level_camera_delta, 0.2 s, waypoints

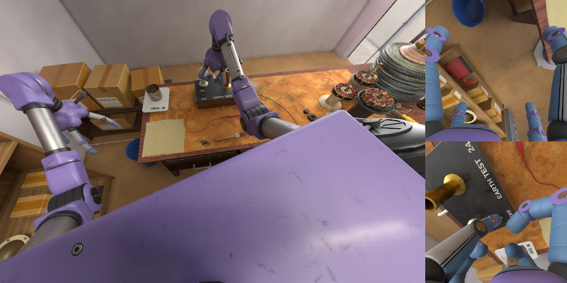R 19 548 679, -4 100 5, -92 -2 -39, 14, tips 0 0 179, 34 0 132, 0 34 132, -34 0 132. L -584 584 357, 0 100 0, 91 0 42, 195, tips 0 110 179, 110 0 179, 0 -110 179, -110 0 179. Camera 750, 0 88 47, 100 0 0

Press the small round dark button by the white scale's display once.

R454490488505510509499t500500500i500500500m500500501r500500500 L500500500
